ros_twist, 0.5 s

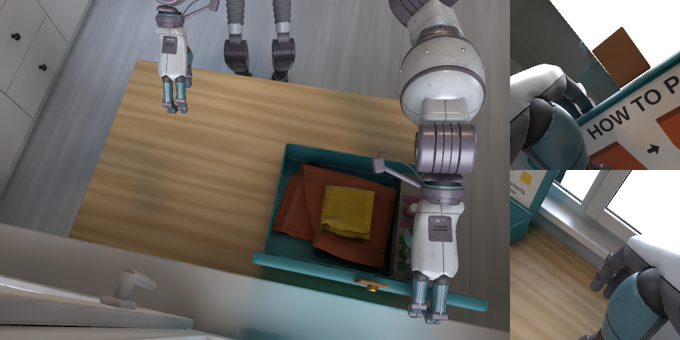R 657 -180 1008, 18 -3 -98, 98 -12 18, 65, tips 21 16 153, 30 101 155, 6 101 155. L 1148 290 1135, 45 4 -89, -89 11 -45, 62, tips 21 -17 153, 30 -99 154, 6 -100 155. Camera 1217 38 1873, -37 -4 -93, 0 100 -4

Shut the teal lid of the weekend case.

right_twist: {linear: {x: 0.000, y: 0.000, z: 0.000}, angular: {x: 0.00, y: 0.00, z: 0.00}}
right_gripper: {position: 0.065}
right_thumb: {thumb_x: 0.000, thumb_y: 0.000, thumb_z: 0.000}
right_index: {index_x: 0.000, index_y: 0.000, index_z: 0.000}
right_middle: {middle_x: 0.000, middle_y: 0.000, middle_z: 0.000}
left_twist: {linear: {x: -0.005, y: 0.004, z: 0.002}, angular: {x: 0.00, y: 0.00, z: 0.00}}
left_gripper: {position: 0.062}
left_thumb: {thumb_x: 0.000, thumb_y: 0.000, thumb_z: 0.000}
left_index: {index_x: 0.000, index_y: 0.000, index_z: 0.000}
left_middle: {middle_x: 0.000, middle_y: 0.000, middle_z: 0.000}
